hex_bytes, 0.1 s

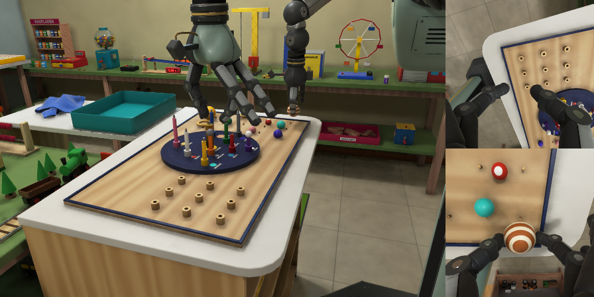R 240 364 1186, 1 100 3, 28 -3 96, 37, tips 0 -28 145, 23 90 139, 0 26 146, -23 90 139. L -21 182 585, 0 100 0, -78 0 63, 27, tips 0 23 145, 23 -103 129, 0 -22 146, -23 -103 129. Base. Camera 435, -1 40 92, 100 3 0

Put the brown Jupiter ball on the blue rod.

8B976177B800800800D398008008008007E18118008008008007E1811800800800800800800C6F800800800800800800800800800800800800800800800
